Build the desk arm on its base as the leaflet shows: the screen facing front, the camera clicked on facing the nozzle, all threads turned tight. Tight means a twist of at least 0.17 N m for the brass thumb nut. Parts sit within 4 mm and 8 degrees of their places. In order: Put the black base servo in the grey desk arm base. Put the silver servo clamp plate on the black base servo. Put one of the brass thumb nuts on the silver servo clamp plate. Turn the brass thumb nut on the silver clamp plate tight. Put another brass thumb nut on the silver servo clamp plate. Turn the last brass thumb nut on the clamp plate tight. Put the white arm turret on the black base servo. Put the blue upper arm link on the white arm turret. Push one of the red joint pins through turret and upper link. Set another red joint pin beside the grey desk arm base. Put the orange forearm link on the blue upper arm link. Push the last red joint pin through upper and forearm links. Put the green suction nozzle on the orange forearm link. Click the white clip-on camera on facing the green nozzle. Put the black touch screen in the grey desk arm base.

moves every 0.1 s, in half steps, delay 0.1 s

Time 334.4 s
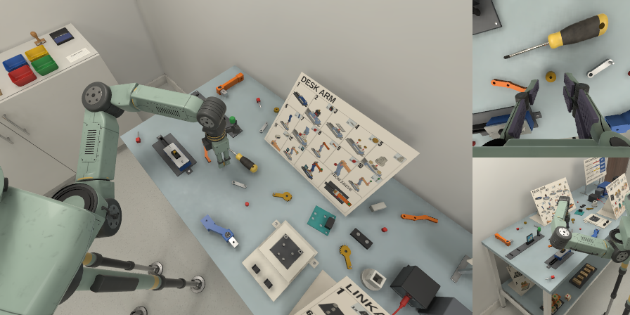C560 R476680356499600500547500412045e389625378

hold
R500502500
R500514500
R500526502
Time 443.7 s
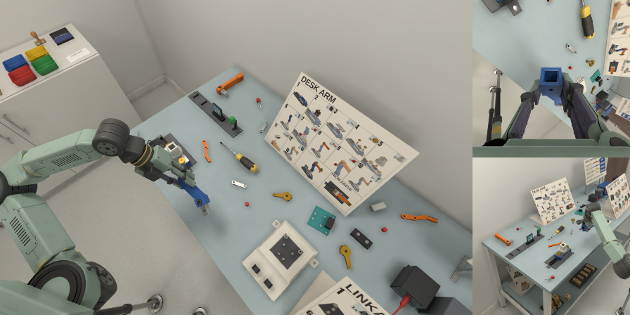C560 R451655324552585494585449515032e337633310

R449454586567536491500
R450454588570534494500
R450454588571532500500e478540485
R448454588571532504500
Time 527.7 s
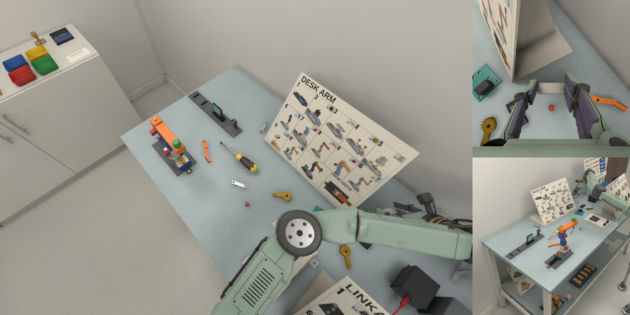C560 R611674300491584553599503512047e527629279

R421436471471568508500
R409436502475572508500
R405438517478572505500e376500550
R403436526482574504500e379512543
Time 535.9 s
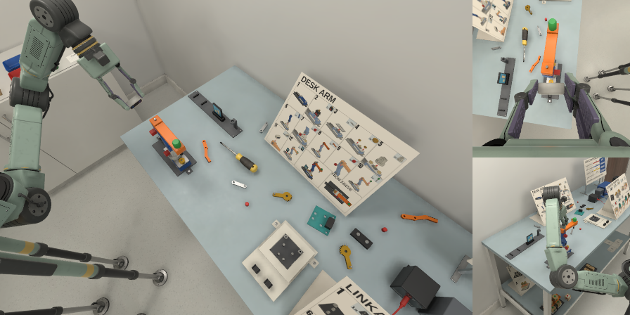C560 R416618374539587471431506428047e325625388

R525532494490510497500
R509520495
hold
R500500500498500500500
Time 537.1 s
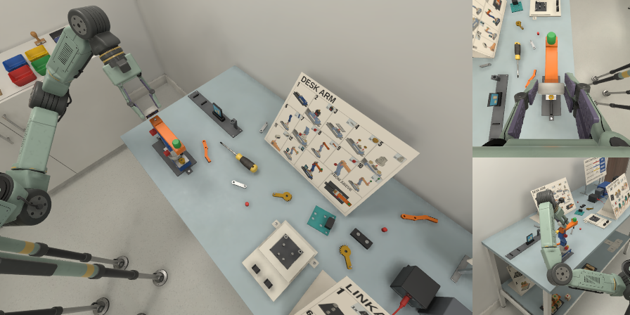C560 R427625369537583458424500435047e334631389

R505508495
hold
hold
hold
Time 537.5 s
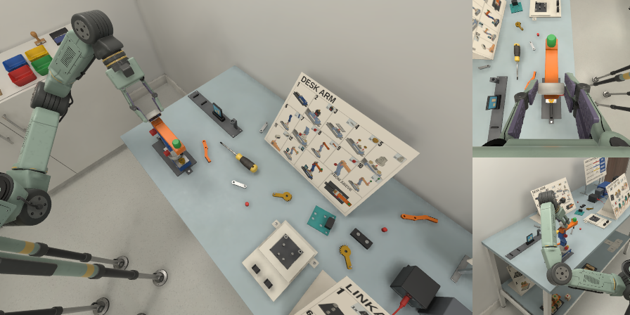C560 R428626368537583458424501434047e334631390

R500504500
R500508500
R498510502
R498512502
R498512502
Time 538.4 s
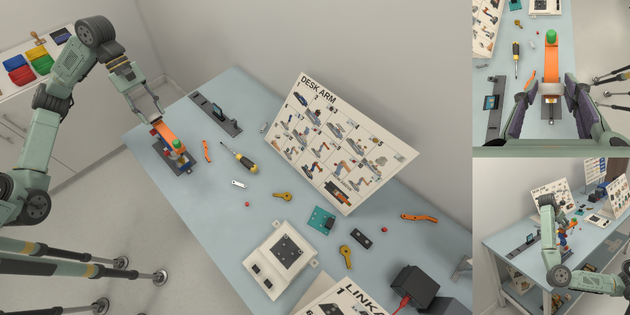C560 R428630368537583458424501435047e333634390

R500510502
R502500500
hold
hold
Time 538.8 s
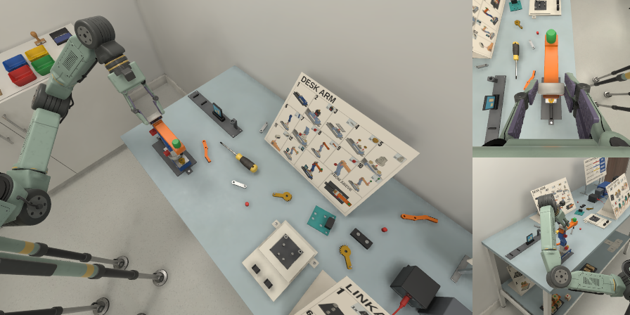C560 R427630368537583458424501434047e333634390

hold
hold
hold
R500502500500500500515
hold
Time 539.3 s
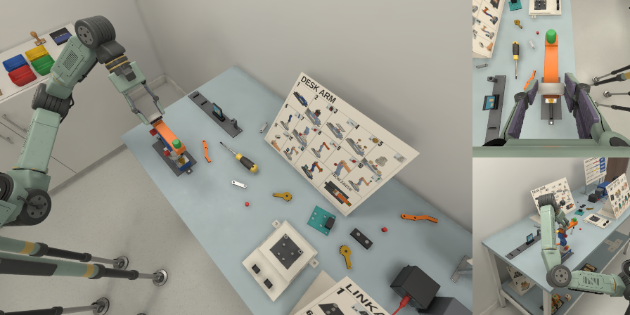C560 R428630368537583458424501434047e333634390

hold
hold
hold
hold
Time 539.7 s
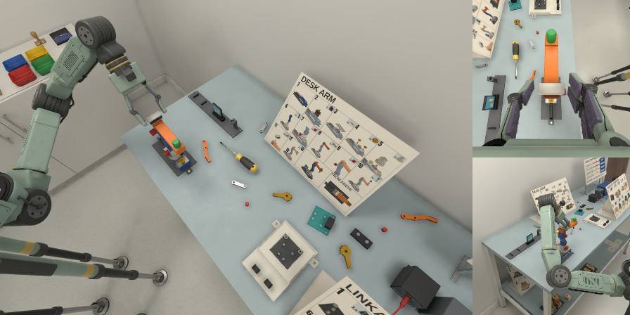C560 R428630368537583458424501434062e333634390

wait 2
R497478505
R496456513500498500516
R513444535503482504500
R538452557505462507500
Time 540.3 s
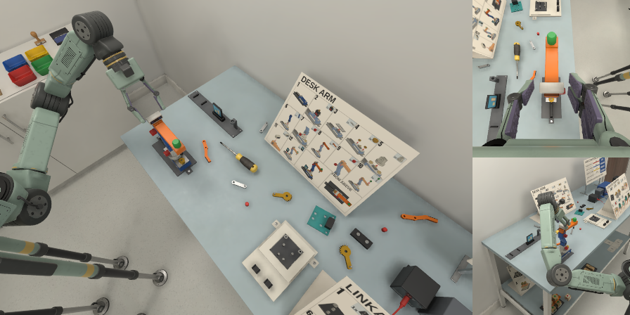C560 R427626369537583458425501434064e334631390

R565470578507444509500
R579496586507434509500
R585520587507426505500
R580540584506424501500
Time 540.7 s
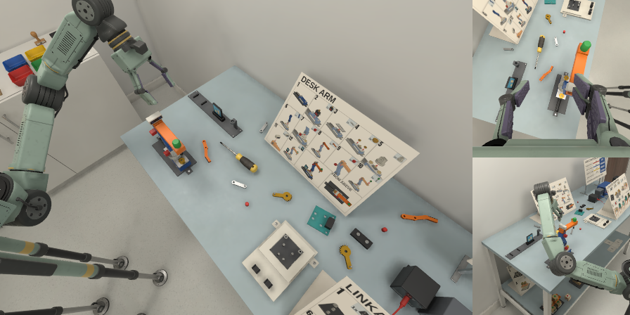C560 R438619383543587475451499413078e340620385

R571560575505426495500e511512505
R566576572505424491500e508532513
R562590566504424487500e502538516
R557594561504426485500
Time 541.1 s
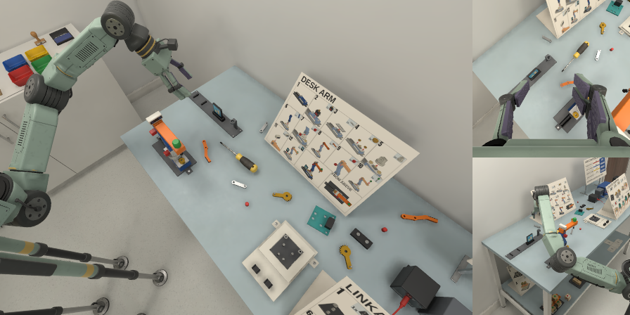C560 R453630399550587503502502400078e344621384

R552598557504430483500
R552602555504432485500
R540600543504446487500
R528592528503462492500
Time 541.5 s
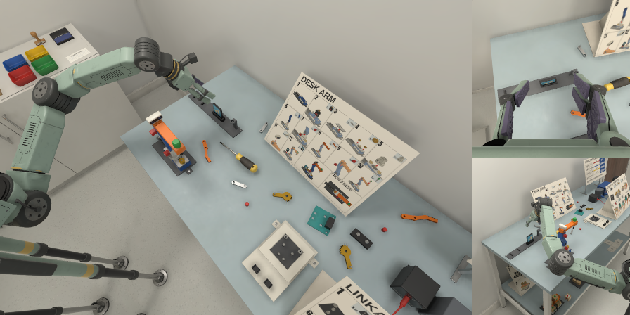C560 R464650412550581530550502413078e347625386

R514576514501480494500
R507560507502490498500
R502532500
R500514498500500500500
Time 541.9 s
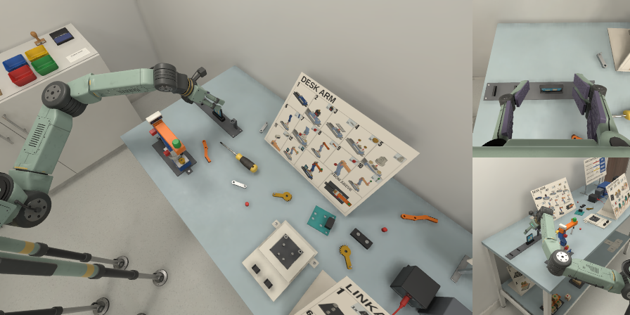C560 R468665416547579540565500424078e350630387

hold
hold
R504512501
R506524503500498500500
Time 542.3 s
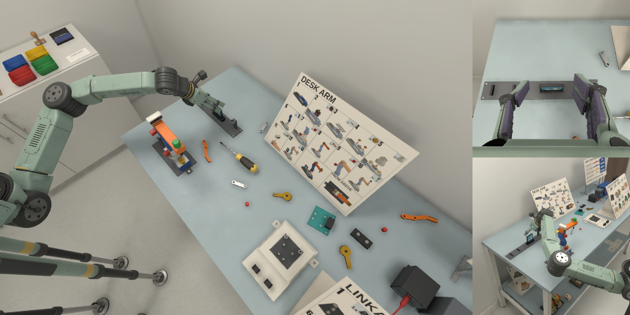C560 R468667416547579540565500424078e350631387

R507532505
R507532507
R507530507
R507526505
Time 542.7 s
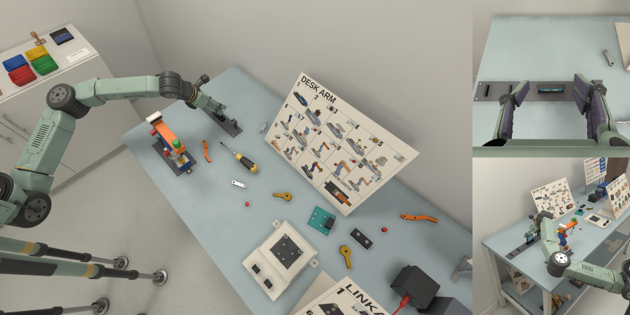C560 R469673417546579541566500425078e351633387

hold
R500504502
hold
hold
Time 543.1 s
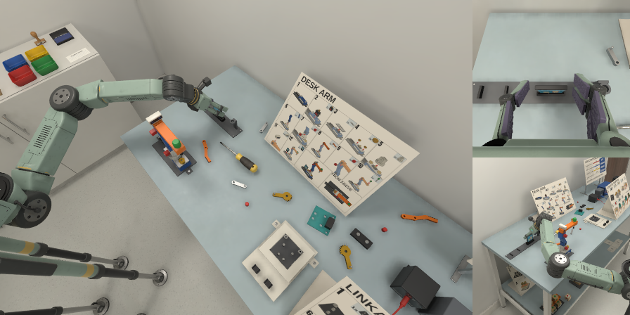C560 R470676418546579541566500425078e352635388

R500500500500500500460
R500500500500500500460
R500500500500500500460
R500500500500500500460
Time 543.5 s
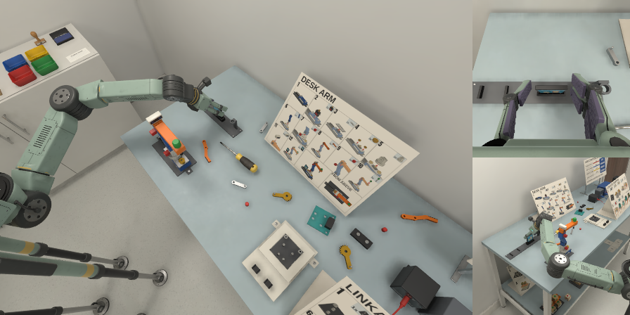C560 R470676418546579541566500425067e352635388

R500500500500500500460
R500500500500500500460
R500500500500500500490
R500500500500500500490
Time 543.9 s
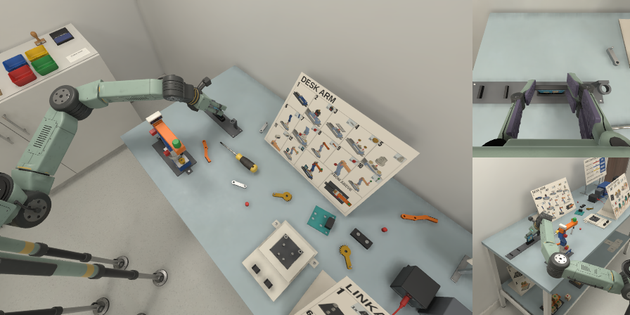C560 R470676418546579541566500425055e352635388

R500498500500500500490
R500480500
R500460500
R500438498
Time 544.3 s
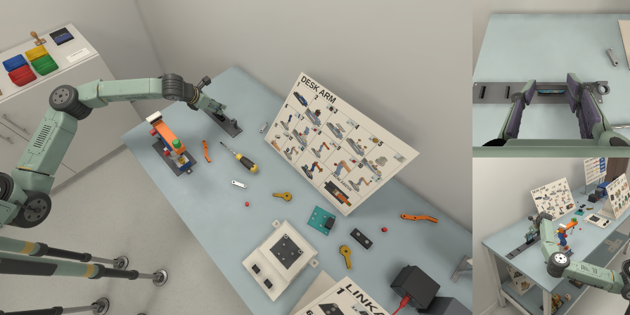C560 R470674418546579541566500425055e352635387

R496432499
R478438499
R455454496
R423474495
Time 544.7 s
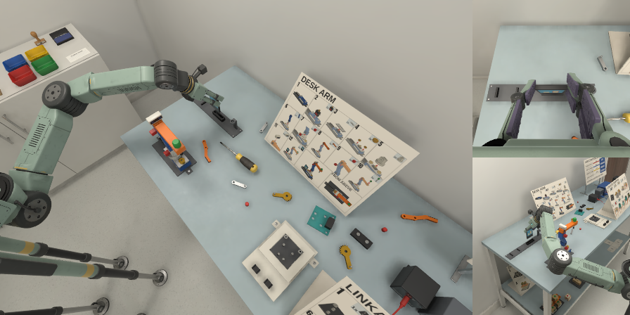C560 R467661417546579541566500425055e351629386

R398494492
R384504492
R381506488
R385506474
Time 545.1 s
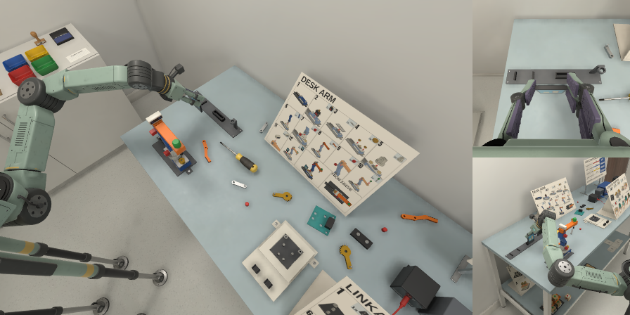C560 R447659415547578541566500425055e332626388

R393508456e396506492
R406508436
R420508420
R434508406
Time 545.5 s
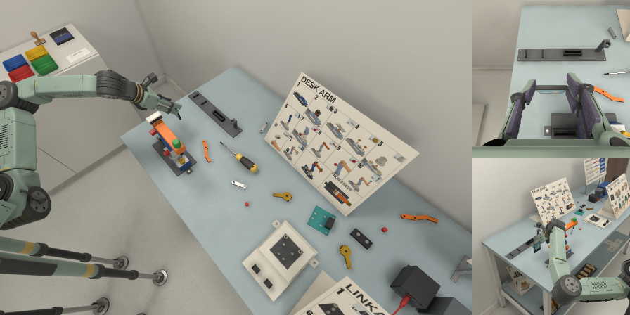C560 R426661405547578541566500425055e310627386

R446510401498498500500
R459520411
R470530431
R482538458
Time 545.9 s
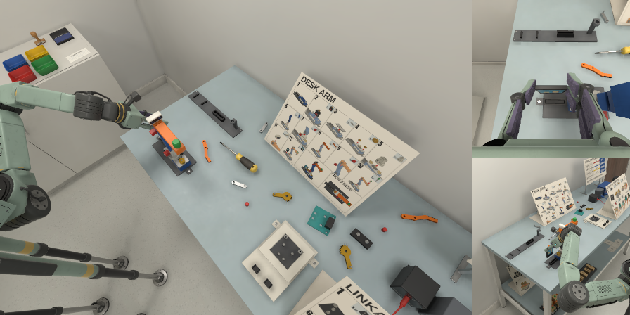C560 R416663387547578542566500425055e300624383

R491538481
R499526494
hold
hold
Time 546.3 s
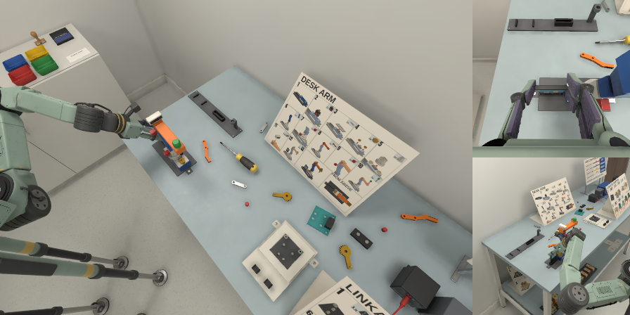C560 R414670383546579541566500425055e299626383

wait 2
R500504500
R500508502500502502500
R500512502
R500512500
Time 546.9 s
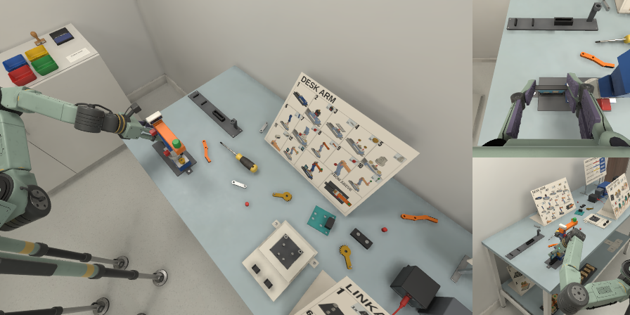C560 R414670383546579541566500425055e299626383

R500512498
R500510500
R500510500
R500510500
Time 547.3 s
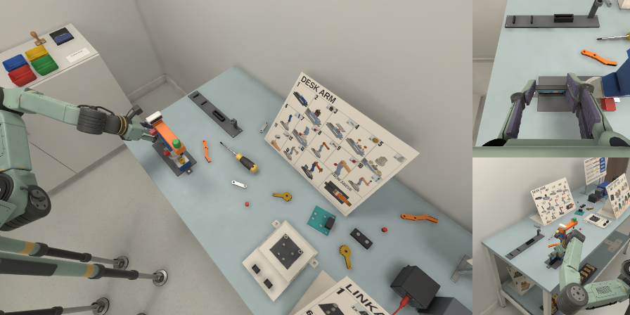C560 R414673383546579541566501425055e299627383

R500512500
R500510500
R500512500
R500512500
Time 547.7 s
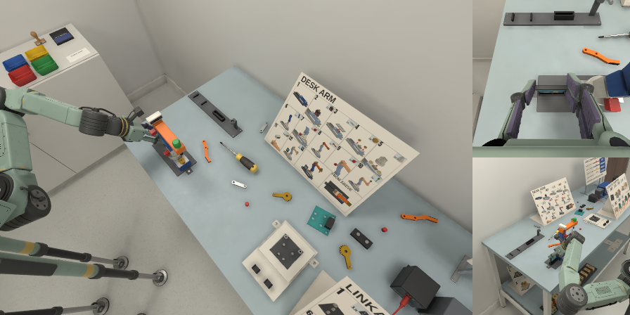C560 R414675383546579541566500425055e299628384

R500512500
R500512500
hold
R500502502
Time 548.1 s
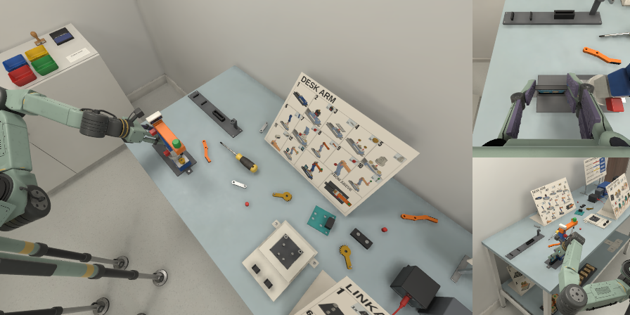C560 R414676383546578541566500425055e299628384

hold
R500502500
hold
hold
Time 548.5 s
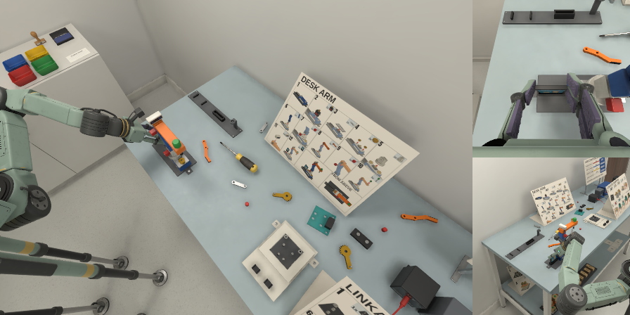C560 R414676383546579541566500425055e299628384

hold
R500502500500500500515
hold
hold
hold
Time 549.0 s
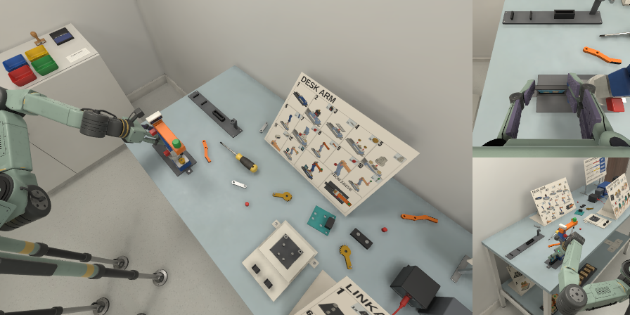C560 R414676383546579541566500425061e299629384

hold
hold
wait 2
R495476497
R491450493
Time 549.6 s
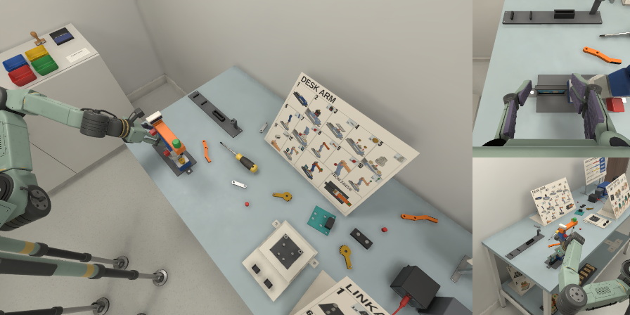C560 R414676383546579541566500425070e299628384

R482426488
R472420486
R447424479
R423434472
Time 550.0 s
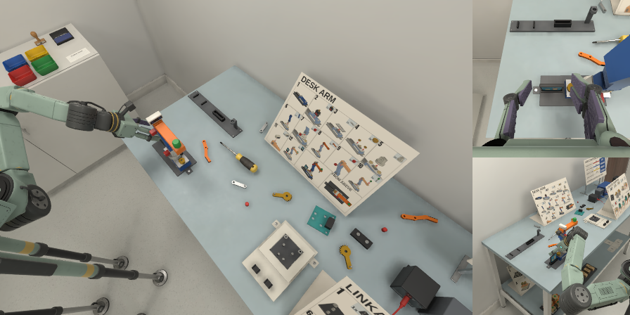C560 R411663381546579541566500425070e296624381

R409446468
R407452469
R422464475
R443474482
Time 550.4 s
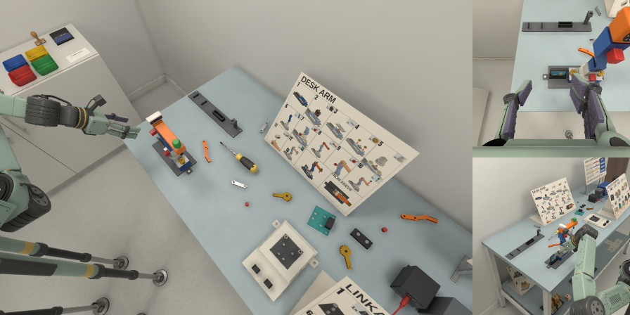C560 R394651374547578541566500425070e281624373

R470488490498500502500
hold
hold
hold
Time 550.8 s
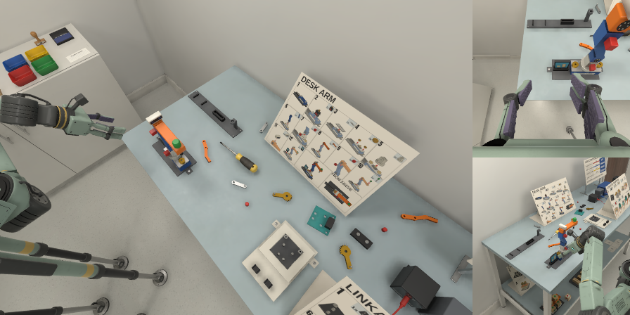C560 R386648372546579541566500425070e275626369

hold
hold
hold
hold
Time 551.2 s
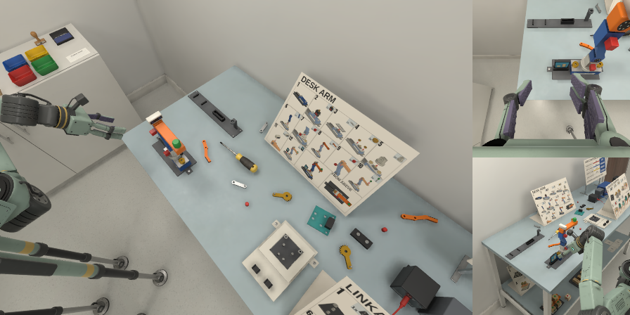C560 R386648372546579541566500425070e275626369

hold
hold
hold
hold
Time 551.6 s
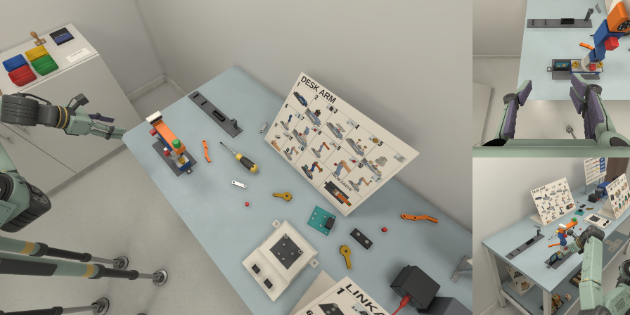C560 R386648372546579541566500425070e275626369

done
